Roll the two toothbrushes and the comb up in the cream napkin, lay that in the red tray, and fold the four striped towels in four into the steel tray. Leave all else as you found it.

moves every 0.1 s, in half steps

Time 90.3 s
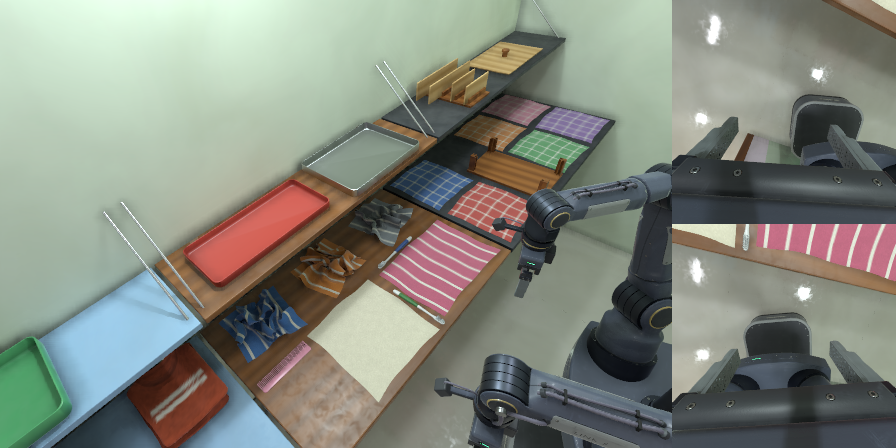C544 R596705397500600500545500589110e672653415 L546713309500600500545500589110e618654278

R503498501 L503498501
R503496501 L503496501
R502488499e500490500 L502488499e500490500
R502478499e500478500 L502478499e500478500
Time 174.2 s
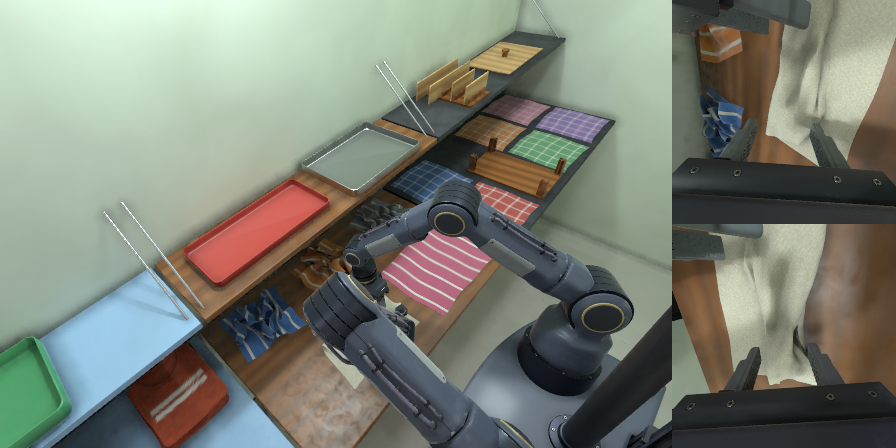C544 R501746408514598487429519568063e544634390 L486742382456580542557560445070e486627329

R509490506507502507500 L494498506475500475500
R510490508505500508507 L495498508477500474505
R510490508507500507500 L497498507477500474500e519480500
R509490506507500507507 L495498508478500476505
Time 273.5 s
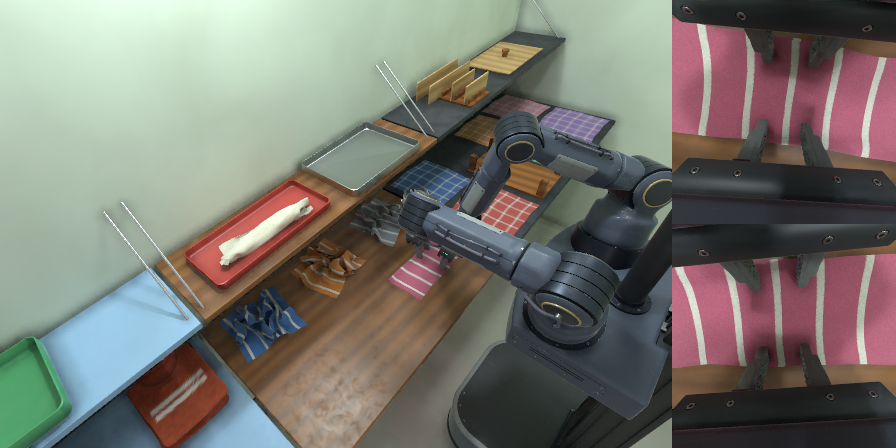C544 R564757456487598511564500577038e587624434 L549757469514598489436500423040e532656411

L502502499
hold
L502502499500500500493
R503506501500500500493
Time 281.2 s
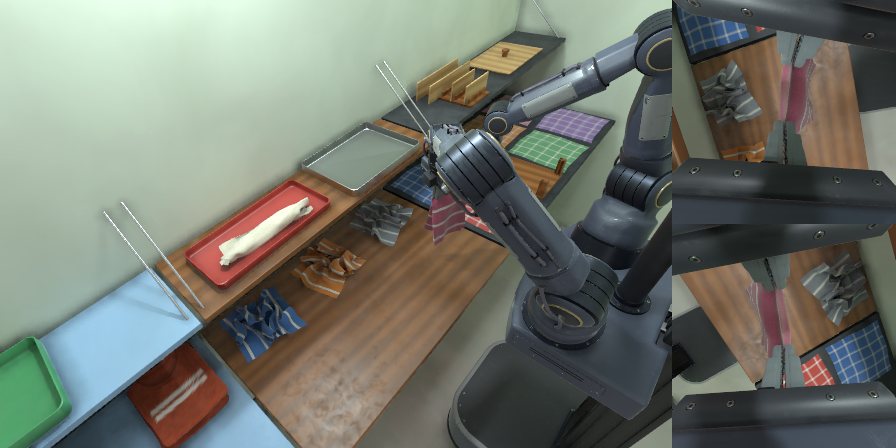C544 R570679464473596513461477589003e641576428 L551679455504596528547523414002e541593367

R492452517515484509500 L500450504514478510500
R490452518513484509500 L497450507514478510500
R489450521513484509500 L496450509513478509500
R489448521514484510500 L495450510513478509500
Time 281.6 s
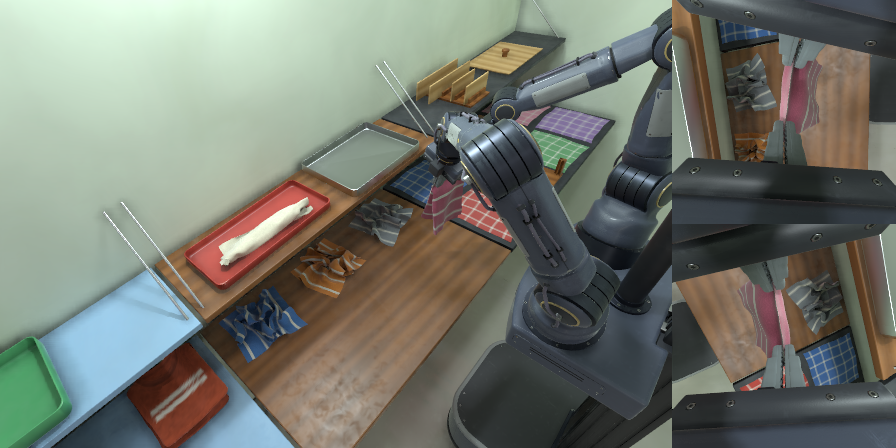C544 R567669468466592518453467581003e648575429 L550669457493593536558533425002e548587363

R488448522514484510500 L495450510514478510500
R486448523514484510500 L496448512514478510500
R484448524514482508500 L494446513514478510500
R483446525514484508500 L492446514514478510500
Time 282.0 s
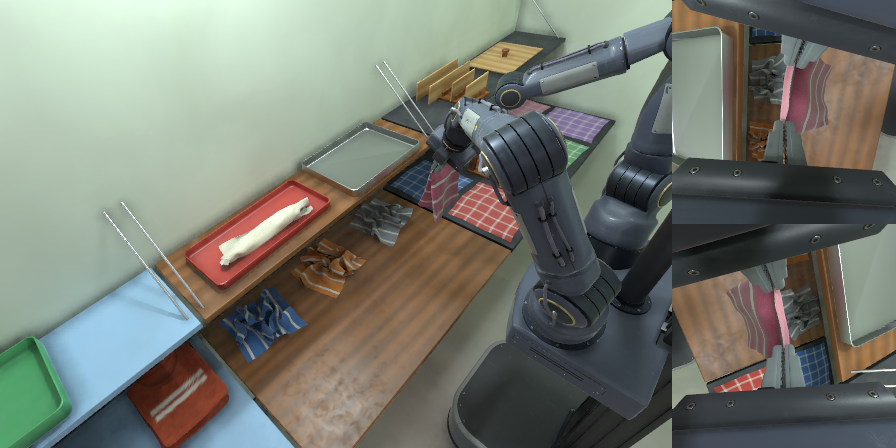C544 R565660473459588522446457573002e654574431 L549660459482589542565543437002e554583360

R480444529514486510500 L491442515514478510500
R479438530514492515500e514498503 L487438520515484512500
R475432532514498515500e508498495 L483432525516492514500
R472426534515502517500 L475426532515496517500
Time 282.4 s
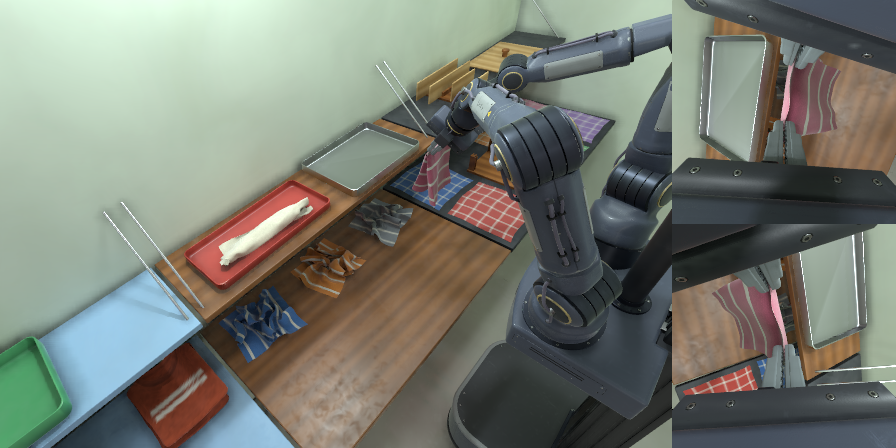C544 R559646480449581528447444564002e657574432 L546645464469581550566556450002e558581359

R469422541517504515500 L468420539515496517500e497504511
R464424544515504517500 L462426545515496517500
R460432546515504517500 L457434548515496517500
R458446550515504517500 L455444552515496517500
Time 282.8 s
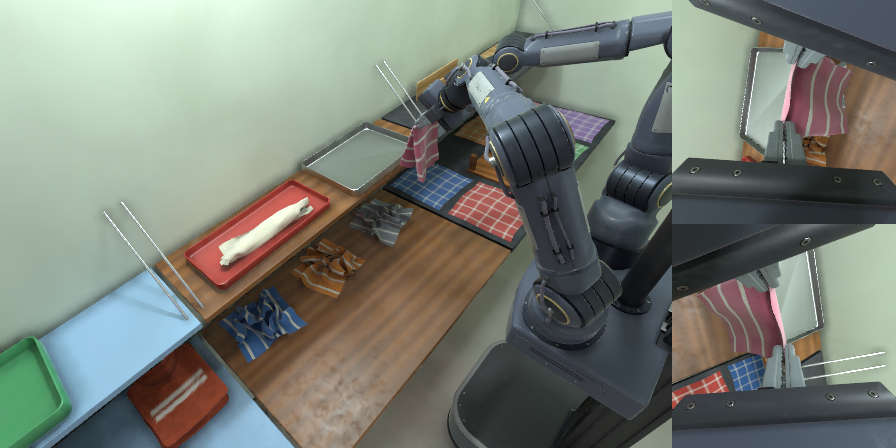C544 R553632488442573537455434560002e655574432 L538632473460573556562566457002e558582362

R457464548515504517500 L456462551515496517500
R452478551513504513500 L452478551513496513500
R450488552511502510500 L450490552511498510500
R447494555508502509500 L447496555507500507500
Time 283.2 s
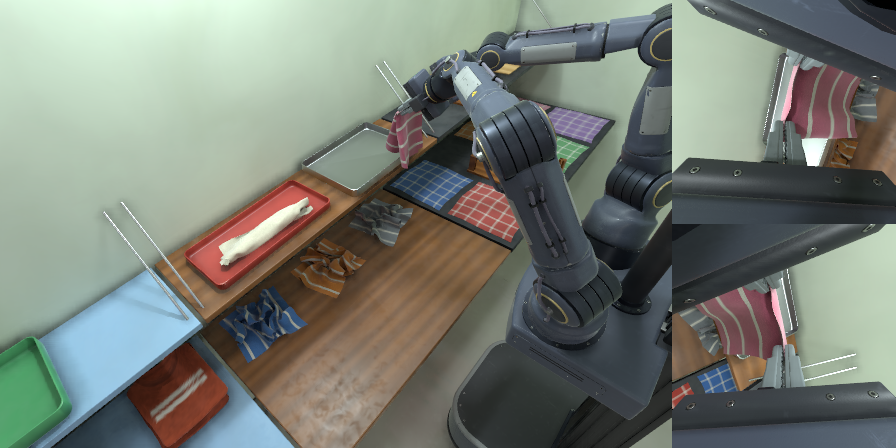C544 R541627501437563545462425554002e646576434 L527627485452563561556575465002e556584370

R445496556507502507500 L443496557507498507500
R440496559507502507500 L441496560508498509500
R438496563507502507500 L438496563508498509500
R434498565506502510500e429536537 L434496565507498507500
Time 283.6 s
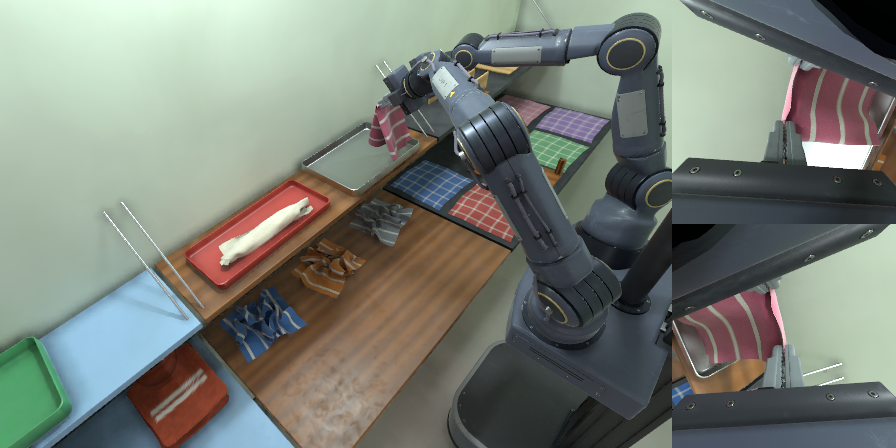C544 R529627514435559548467421551002e633581440 L514627498448558563552579469002e552590382

R431496567508502509500e426544539 L431496567507498507500
R426496570508502509500e424554548 L426498570508498509500
R433498566507502507500e431560548 L432498564508498509500
R457498541e453544534 L456498542
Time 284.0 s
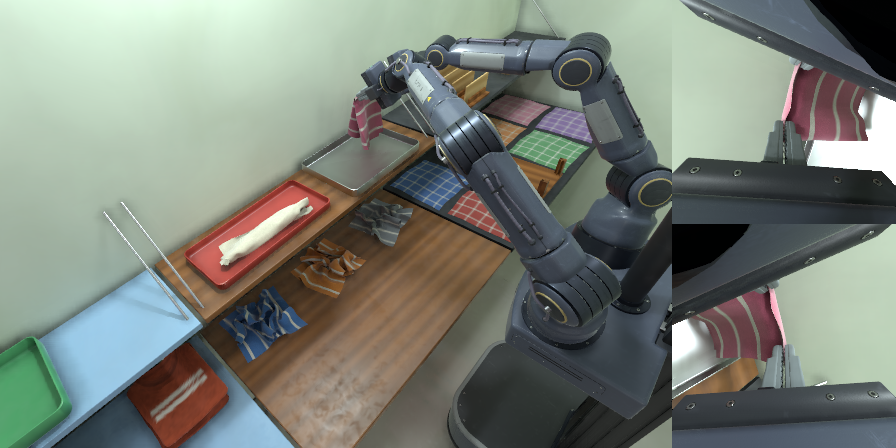C544 R514627528433553552471417548002e619591449 L500627512445553565549583473002e549600396

R485498514e481520514
R502492496e497504502
R504494495501500502500e497502502
R502498499e495504503
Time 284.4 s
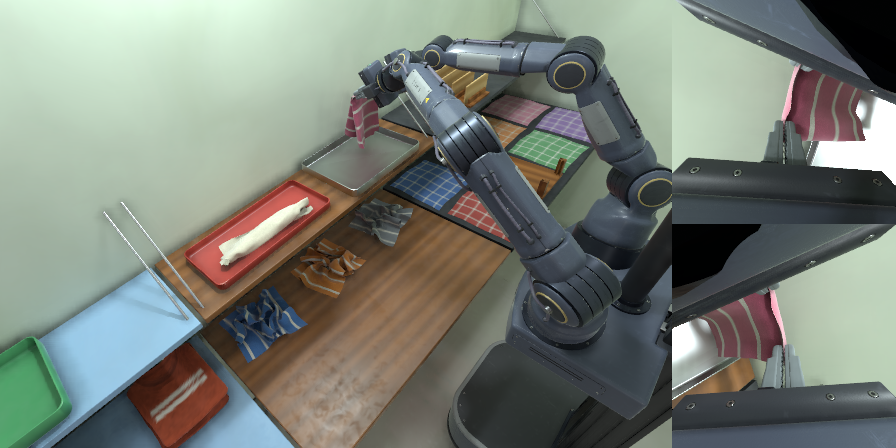C544 R513627528432552552472416547002e617593451 L499626513445552565548584474002e548602398

L500500500
hold
hold
hold
